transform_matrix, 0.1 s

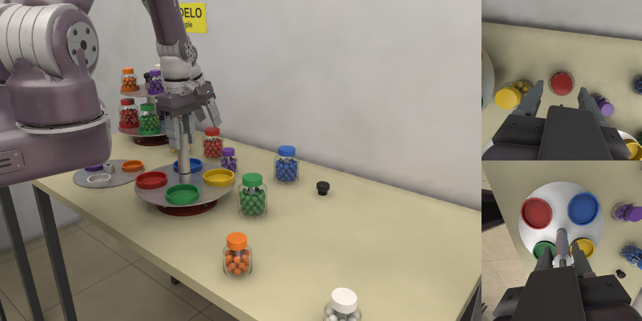R 357 39 165, 0 1 -100, 95 32 0, 40. L 560 262 131, 35 5 -94, 15 -99 0, 70. Base. Camera -46 -817 493, 52 77 -38, 83 -56 -2
right matrix: -0.324 0.946 0.002 0.357 0.946 0.324 0.006 0.039 0.005 0.004 -1.000 0.165; gripper: 0.040
left matrix: 0.926 0.145 0.349 0.560 0.136 -0.989 0.052 0.262 0.353 -0.001 -0.936 0.131; gripper: 0.070
base: 0.000 0.000 0.000

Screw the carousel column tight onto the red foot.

right matrix: -0.730 0.684 0.005 0.356 0.684 0.730 0.006 0.039 0.000 0.008 -1.000 0.165
